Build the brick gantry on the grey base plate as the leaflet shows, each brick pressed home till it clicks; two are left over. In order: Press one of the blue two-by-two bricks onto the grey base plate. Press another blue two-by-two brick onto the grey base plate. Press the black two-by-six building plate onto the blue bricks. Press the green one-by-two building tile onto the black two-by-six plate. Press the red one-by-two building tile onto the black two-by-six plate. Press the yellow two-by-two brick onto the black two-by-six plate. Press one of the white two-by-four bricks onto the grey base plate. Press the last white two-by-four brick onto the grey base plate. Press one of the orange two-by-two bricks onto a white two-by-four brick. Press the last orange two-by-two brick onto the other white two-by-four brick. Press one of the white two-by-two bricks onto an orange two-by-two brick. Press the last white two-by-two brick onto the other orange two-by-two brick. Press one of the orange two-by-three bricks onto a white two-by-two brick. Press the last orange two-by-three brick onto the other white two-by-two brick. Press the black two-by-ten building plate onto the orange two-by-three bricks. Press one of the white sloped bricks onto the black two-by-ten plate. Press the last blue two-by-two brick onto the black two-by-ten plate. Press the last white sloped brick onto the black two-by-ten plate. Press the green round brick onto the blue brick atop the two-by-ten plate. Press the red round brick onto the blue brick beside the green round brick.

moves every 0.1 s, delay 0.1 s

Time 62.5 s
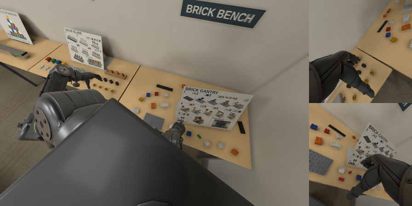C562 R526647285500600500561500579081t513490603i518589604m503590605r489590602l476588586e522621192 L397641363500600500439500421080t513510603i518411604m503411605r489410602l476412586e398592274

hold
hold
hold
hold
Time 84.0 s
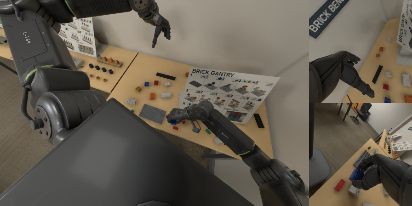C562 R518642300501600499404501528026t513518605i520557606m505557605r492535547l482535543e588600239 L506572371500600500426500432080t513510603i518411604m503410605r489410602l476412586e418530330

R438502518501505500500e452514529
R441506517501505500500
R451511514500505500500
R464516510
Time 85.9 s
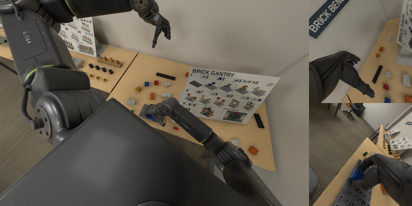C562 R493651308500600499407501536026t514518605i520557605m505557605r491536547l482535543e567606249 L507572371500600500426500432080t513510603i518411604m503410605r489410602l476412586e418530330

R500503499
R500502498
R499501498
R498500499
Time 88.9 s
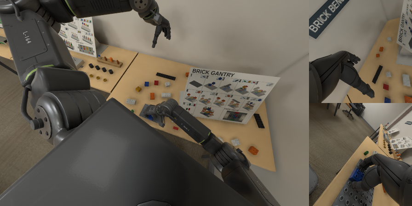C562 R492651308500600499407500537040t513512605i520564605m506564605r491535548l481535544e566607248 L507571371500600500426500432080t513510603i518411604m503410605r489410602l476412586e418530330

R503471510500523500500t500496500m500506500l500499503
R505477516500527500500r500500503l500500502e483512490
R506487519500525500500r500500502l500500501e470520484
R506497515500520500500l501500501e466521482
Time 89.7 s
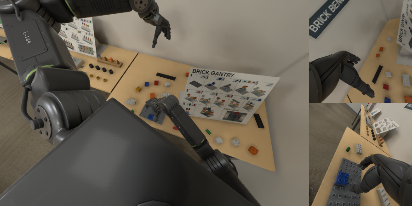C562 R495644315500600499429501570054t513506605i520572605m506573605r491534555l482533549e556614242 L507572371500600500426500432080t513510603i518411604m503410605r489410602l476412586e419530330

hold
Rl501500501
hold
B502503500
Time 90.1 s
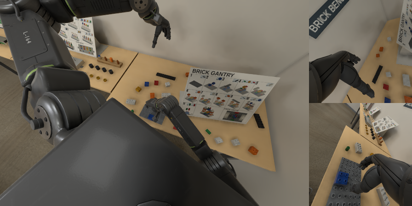C562 R495644316500600499429501571054t513506605i520572605m506573605r491534555l482533550e556614242 L507572371500600500426500432080t513510603i518411604m503410605r489410602l476412586e418530330

B508511500
B516523500
B525535500
B531543500
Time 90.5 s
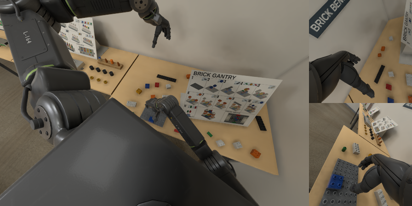C561 R494644317500600500429500570054t513506605i520572605m506573605r491534555l482533550e556614241 L507571371500600500426500432080t513510603i518411604m503410605r489410602l476412586e419530329

B534548501
B535550501
B534548500
B530541500
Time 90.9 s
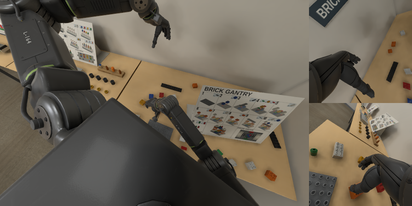C562 R495644315501600499429501570054t513506605i520572605m506573605r491534555l482533550e557614239 L507572370500600500426500432080t513510603i518411604m503410605r489410602l476412586e420530327

B523532500
B515522500
B507510500
hold
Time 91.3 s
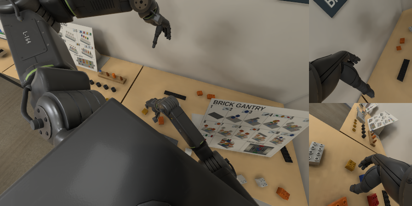C562 R495644314501600499429501570054t513506605i520572605m506573605r491534555l482533550e556614240 L507572370500600500426500432080t513510603i518411604m503410605r489410602l476412586e419530329

hold
hold
hold
hold
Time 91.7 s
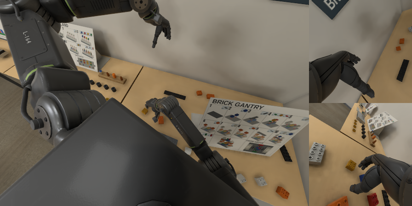C562 R494644316500600499429501570054t513506605i520572605m506573605r491534555l482533550e555614242 L507571371500600500426500432080t513510603i518411604m503410605r489410602l476412586e418530331

hold
hold
hold
B496499500
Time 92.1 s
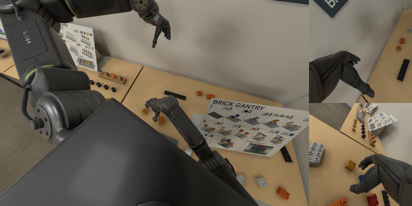C562 R495644316500600499429501570054t513506605i520572605m506573605r491534555l482533550e556614242 L507572371500600500426500432080t513510603i518411604m503410605r489410602l476412586e418530330

B485495500
B472491500
B468490500
B476493500
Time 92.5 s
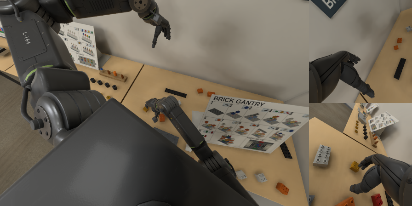C562 R494644315500600499429501570054t513506605i520572605m506573605r491534555l482533550e555614241 L506571370500600500426500432080t513510603i518411604m503410605r489410602l476412586e418530329

B489497500
hold
hold
hold
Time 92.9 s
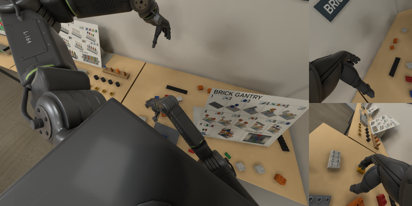C562 R494644316500600499429501570054t513506605i520572605m506573605r491534555l482533550e555614241 L507572371500600499426499432080t513510603i518411604m503410605r489410602l476412586e418530330

hold
hold
hold
hold
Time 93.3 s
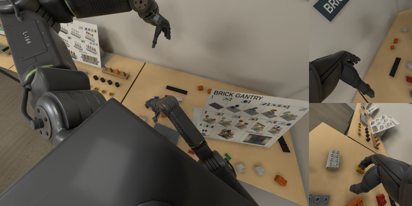C562 R495644316500600499429501570054t513506605i520572605m506573605r491534555l482533550e556614243 L507571371500600500426500432080t513510603i518411604m503410605r489410602l476412586e419530331

hold
hold
hold
hold
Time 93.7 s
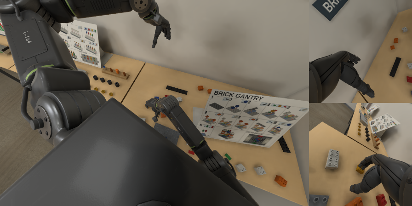C562 R494644315500600499429501570054t513506605i520572605m506573605r491534555l482533550e556614242 L507572371500600500426500432080t513510603i518411604m503410605r489410602l476412586e418530330

L500499498
B501497500
B504487500
B507474500
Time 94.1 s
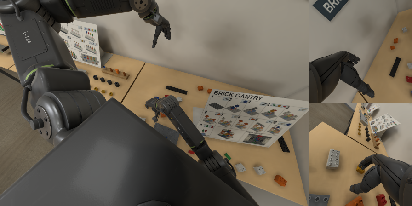C562 R496644315501600499429501570054t513506605i520572605m506573605r491534555l482533550e556614241 L508572370500600500426500432080t513510603i518411604m503410605r489410602l476412586e419530330

B509467500
B508472500
B504485500
hold
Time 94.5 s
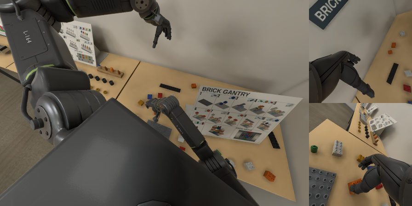C561 R493644316499600500429500570054t513506605i520572605m506573605r491534555l482533550e552614243 L506571371499600500426499432080t513510603i518411604m503410605r489410602l476412586e415530332

hold
hold
hold
hold
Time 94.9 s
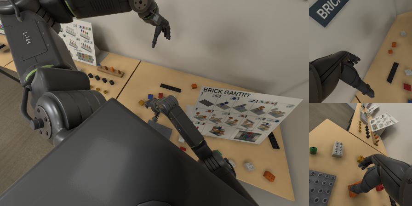C562 R495644315501600499429501570054t513506605i520572605m506573605r491534555l482533550e557614241 L507572371500600500426500432080t513510603i518411604m503410605r489410602l476412586e420530330

hold
hold
hold
hold
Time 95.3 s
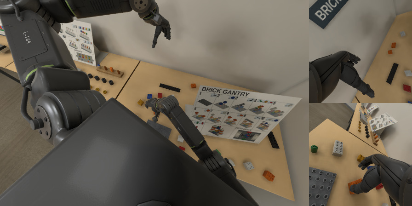C562 R494644316500600499429501570054t513506605i520572605m506573605r491534555l482533550e556614242 L507572371500600500426500432080t513510603i518411604m503410605r489410602l476412586e418530330

hold
hold
hold
B500501500
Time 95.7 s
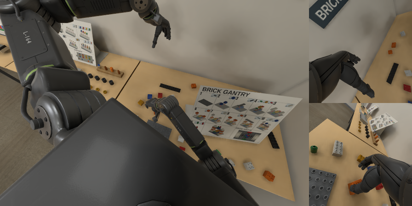C562 R494644316500600499429501570054t513506605i520572605m506573605r491534555l482533550e555614242 L507572371500600500426500432080t513510603i518411604m503410605r489410602l476412586e418530330

B497508500
B494520500
B491529500
B491529500
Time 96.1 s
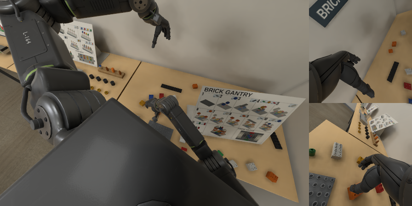C562 R494644316500600499429501570054t513506605i520572605m506573605r491534555l482533550e556614242 L506572371500600500426500432080t513510603i518411604m503410605r489410602l476412586e419531330

B494519500
hold
hold
hold
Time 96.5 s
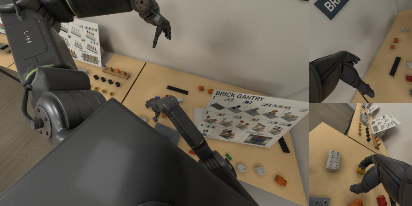C562 R496644315501600499429501570054t513506605i520572605m506573605r491534555l482533550e557614241 L508572370500600500426500432080t513510603i518411604m503410605r489410602l476412586e420530330

hold
hold
hold
hold
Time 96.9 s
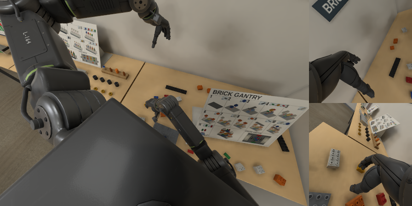C562 R495644315501600499429501570054t513506605i520572605m506573605r491534555l482533550e556614242 L507572371500600500426500432080t513510603i518411604m503410605r489410602l476412586e419531330

hold
hold
hold
hold
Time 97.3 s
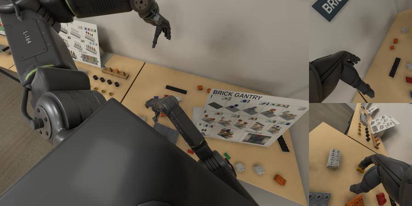C562 R494644316500600499429501570054t513506605i520572605m506573605r491534555l482533550e555614242 L507572371500600500426500432080t513510603i518411604m503410605r489410602l476412586e418530330

hold
hold
B502495500
B505483500
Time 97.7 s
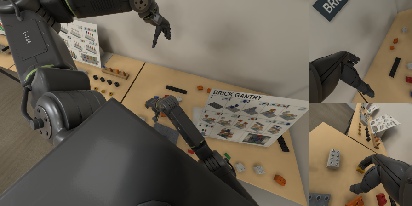C562 R495644315501600499429501570054t513506605i520572605m506573605r491534555l482533550e556614242 L507572371500600500426500432080t513510603i518411604m503410605r489410602l476412586e419530330

B508471500
B509468500
B507477500
hold
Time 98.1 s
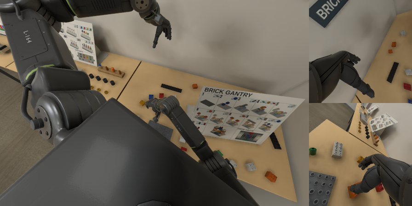C561 R493644316499600500429500570054t513506605i520572605m506573605r491534555l482533550e552614243 L506571371499600500426499432080t513510603i518411604m503410605r489410602l476412586e415530332

hold
hold
hold
hold
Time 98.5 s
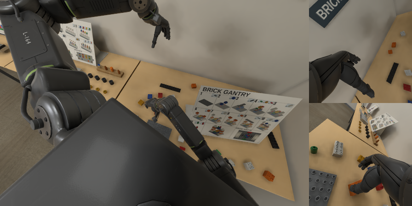C562 R495644315501600499429501570054t513506605i520572605m506573605r491534555l482533550e557614242 L507572371500600500426500432080t513510603i518411604m503410605r489410602l476412586e420531330

hold
hold
hold
hold
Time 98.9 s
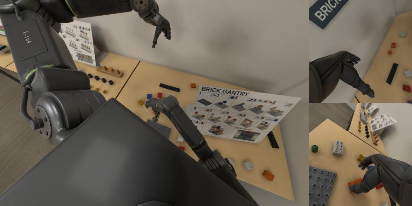C562 R494644316500600499429501570054t513506605i520572605m506573605r491534555l482533550e556614242 L507572371500600500426500432080t513510603i518411604m503410605r489410602l476412586e418530330

hold
hold
hold
hold
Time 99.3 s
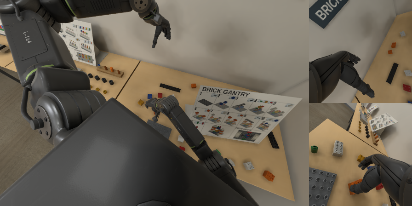C562 R495644316500600499429501570054t513506605i520572605m506573605r491534555l482533550e556614242 L507572371500600500426500432080t513510603i518411604m503410605r489410602l476412586e418530330

B499503500
B496513500
B493525500
B491531500
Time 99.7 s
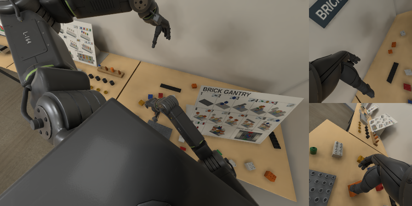C562 R494644316500600500429500570054t513506605i520572605m506573605r491534555l482533550e555614242 L506571371499600500426500432080t513510603i518411604m503410605r489410602l476412586e418531330

B492527500
B496516500
hold
hold
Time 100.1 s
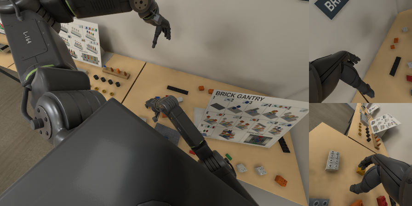C562 R496644315501600499429501570054t513506605i520572605m506573605r491534555l482533550e557614241 L508572370500600500426500432080t513510603i518411604m503410605r489410602l476412586e420530330

hold
hold
hold
hold
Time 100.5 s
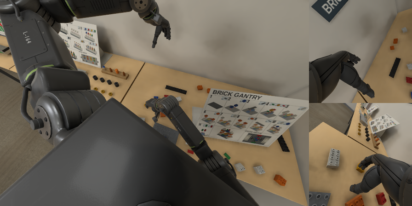C562 R494644316500600499429501570054t513506605i520572605m506573605r491534555l482533550e555614242 L506572371500600500426500432080t513510603i518411604m503410605r489410602l476412586e418531330

hold
hold
hold
hold
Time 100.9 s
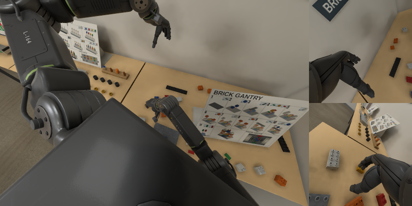C562 R494644316500600499429501570054t513506605i520572605m506573605r491534555l482533550e555614242 L507572371500600500426500432080t513510603i518411604m503410605r489410602l476412586e418530330

hold
B497499500
B487496500
B475492500
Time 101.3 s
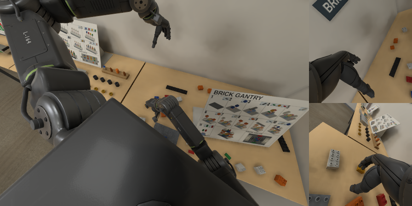C562 R494644315500600499429501570054t513506605i520572605m506573605r491534555l482533550e555614240 L507572370500600499426499432080t513510603i518411604m503410605r489410602l476412586e418530329

B469491499
B473492499
B485496500
hold
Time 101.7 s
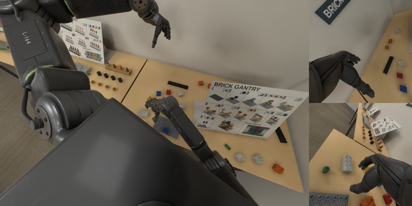C561 R495643317501600500429500570054t513506605i520572605m506573605r491534555l482533550e557614245 L507571372500600501426501432080t513510603i518411604m503410605r489410602l476412586e420531334

hold
hold
hold
hold
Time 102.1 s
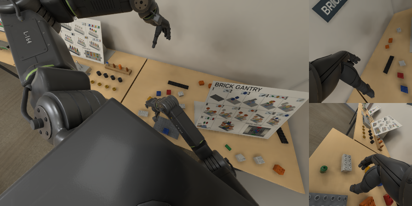C562 R494644315500600499429501570054t513506605i520572605m506573605r491534555l482533550e555614241 L507572370500600500426500432080t513510603i518411604m503410605r489410602l476412586e418530330

hold
hold
hold
hold
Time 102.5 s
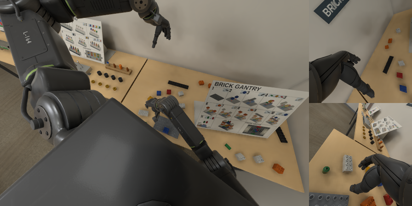C562 R495644316500600499429501570054t513506605i520572605m506573605r491534555l482533550e556614242 L507572371500600500426500432080t513510603i518411604m503410605r489410602l476412586e419530330

hold
hold
hold
B499500500
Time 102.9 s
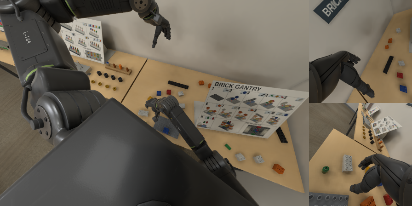C562 R495644316500600499429501570054t513506605i520572605m506573605r491534555l482533550e556614242 L507572371500600500426500432080t513510603i518411604m503410605r489410602l476412586e418530330

B491497500
B478494500
B469491499
B470491499
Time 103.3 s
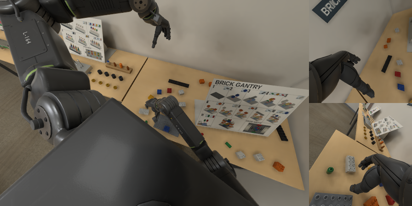C562 R494644314500600499429501570054t513506605i520572605m506573605r491534555l482533550e555614240 L506572370500600500426499432080t513510603i518411604m503410605r489410602l476412586e417530328

B481494500
hold
hold
hold
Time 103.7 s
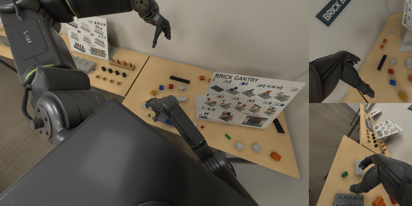C562 R495644316501600499429501570054t513506605i520572605m506573605r491534555l482533550e556614243 L507572371500600500426500432080t513510603i518411604m503410605r489410602l476412586e419530331

hold
hold
hold
hold
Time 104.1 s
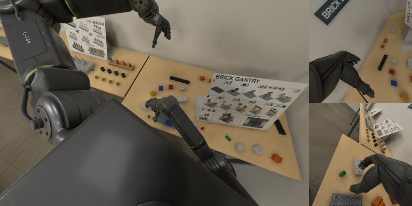C562 R495644316501600500429501570054t513506605i520572605m506573605r491534555l482533550e556614243 L507571371500600500426500432080t513510603i518411604m503410605r489410602l476412586e419530331

hold
hold
hold
hold
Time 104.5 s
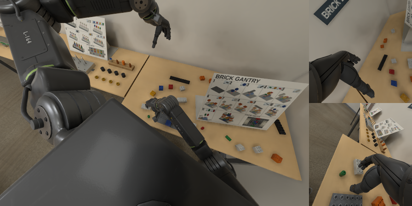C562 R494644315500600499429501570054t513506605i520572605m506573605r491534555l482533550e556614242 L507572371500600500426500432080t513510603i518411604m503410605r489410602l476412586e418530330

hold
R506487497500493500500e515491509
R512475495500487500500e532481518
R524464491500484500500e545475518
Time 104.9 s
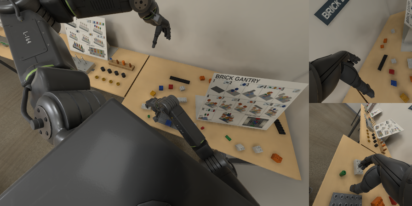C562 R496641315501600500425501566054t513506605i520572605m506573605r491534555l482533550e560612244 L507572371500600500426500432080t513510603i518411604m503410605r489410602l476412586e419530330

R533461486500485500500e552471514
R540460483500486500500e559464511
R542459482499487500500e563455510
R542459482499487500500e561450507
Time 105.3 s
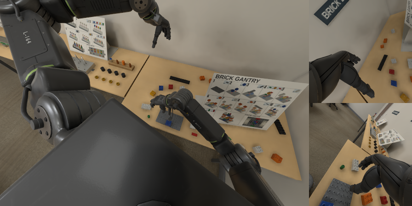C562 R507628311501600501415500553054t513506605i520572605m506573605r491534555l482533550e578601248 L507572371500600500426500432080t513510603i518411604m503410605r489410602l476412586e418530330

R543459483499487500500e556448502
R543459483499487501500e549452496
R541461483499488501500e543453493
R529471487e530465494
